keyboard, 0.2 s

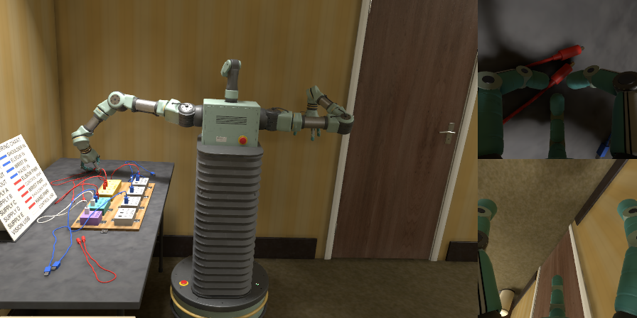R 434 445 2154, 0 100 0, -9 0 100, 142, tips 0 -82 147, 71 41 147, -71 41 147. L -759 702 2054, 12 86 50, 19 -52 84, 23, tips 0 20 133, 17 -10 133, -17 -10 133. Base. Camera 719, 2 27 96, 100 -7 0

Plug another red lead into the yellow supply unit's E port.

L> a1 f2 w1
